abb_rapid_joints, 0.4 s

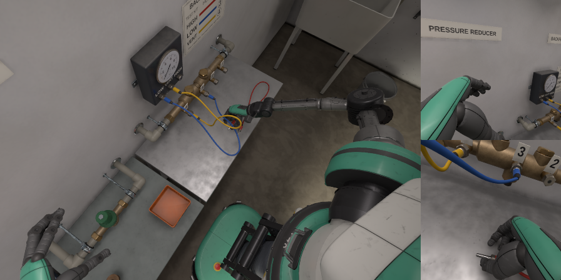R joints 10 71 -48 87 72 -13 27, 424 -394 18, 4 34 -94, 99 -17 -1, 13, tips 15 27 124, 15 66 125, 7 44 74, -10 40 66, -22 39 59. L joints 15 54 13 121 89 -59 26, 458 224 488, 21 -73 -65, -91 9 -40, 96, tips 15 12 123, 21 -106 124, 4 -106 125, -13 -107 122, -28 -104 102. Torso joints 406. Base. Camera 273 119 990, 17 -37 -91, -83 -55 7
T_ROB_R: MoveAbsJ [10.3,70.9,-47.7,86.8,72.3,-13.3,27.2], vmax, fine, tool0;
T_ROB_R: g_MoveTo 13.1;
T_ROB_R: Set_thumb [15.0,27.1,124.5];
T_ROB_R: Set_index [14.9,66.5,125.5];
T_ROB_R: Set_middle [6.7,43.9,73.8];
T_ROB_R: Set_ring [-10.0,40.0,65.6];
T_ROB_R: Set_little [-21.5,38.9,59.2];
T_ROB_L: MoveAbsJ [14.7,53.7,13.4,121.0,89.3,-59.5,26.1], vmax, fine, tool0;
T_ROB_L: g_MoveTo 96.0;
T_ROB_L: Set_thumb [15.0,12.0,123.1];
T_ROB_L: Set_index [21.1,-105.6,124.2];
T_ROB_L: Set_middle [4.0,-106.2,125.3];
T_ROB_L: Set_ring [-12.6,-106.9,121.5];
T_ROB_L: Set_little [-28.1,-104.4,102.2];
Set_torso [406.3];
Set_base [0.0,0.0,0.0];

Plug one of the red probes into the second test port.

T_ROB_R: MoveAbsJ [10.1,72.5,-47.5,89.8,63.5,-16.5,27.6], vmax, fine, tool0;
T_ROB_R: g_MoveTo 13.2;
T_ROB_R: Set_thumb [15.0,27.0,124.4];
T_ROB_R: Set_index [15.0,66.9,125.4];
T_ROB_R: Set_middle [6.6,43.9,73.2];
T_ROB_R: Set_ring [-10.1,40.2,65.3];
T_ROB_R: Set_little [-20.9,38.8,58.5];
T_ROB_L: MoveAbsJ [14.8,53.8,13.3,120.9,89.3,-59.5,26.1], vmax, fine, tool0;
Set_base [-0.1,0.1,0.0];
